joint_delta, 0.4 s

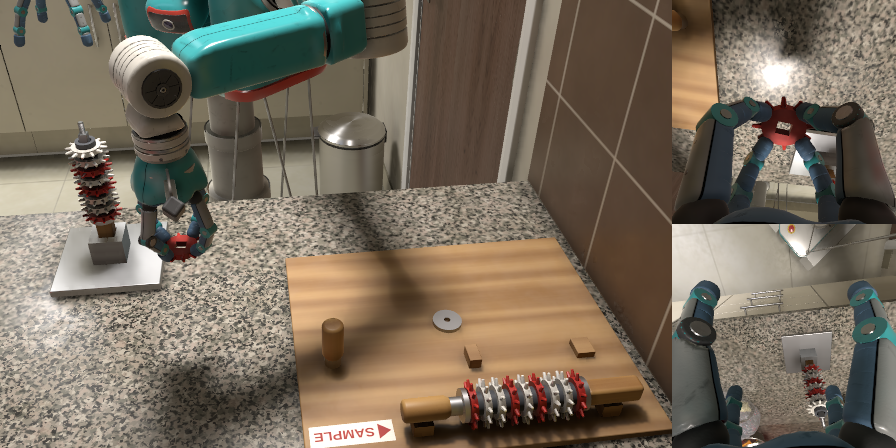R joints 100 13 -52 86 97 -110 5, 349 60 1178, 0 0 -100, 0 100 0, 126, tips 0 -73 123, 72 0 123, 0 72 123, -72 0 123. L joints 72 85 -69 83 -81 89 29, 466 517 1062, -1 0 -100, 96 28 -1, 34, tips 0 23 123, 23 0 122, 0 -24 122, -24 0 122. Torso joints 500. Base. Camera 800 1115 1568, -57 -57 -59, -70 71 0

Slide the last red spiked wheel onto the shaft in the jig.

L587456498592521553676485t500488495i483500492m500518492r517501493 B500500500
